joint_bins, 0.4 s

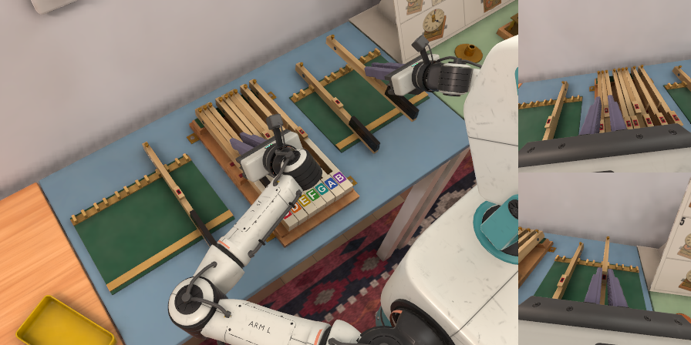R joints 43 70 -51 124 28 -63 -117, 564 -332 960, 81 -6 -59, -7 -100 0, 13. L joints 68 30 -75 113 21 -84 -107, 594 77 973, 81 -6 -58, -7 -100 1, 17. Torso joints 354. Base. Camera 72 448 1870, 41 -33 -85, -63 -78 0

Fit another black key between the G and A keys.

157 82 125 135 127 70 126 0 128 147 133 137 136 136 122 33 128 128 128 128
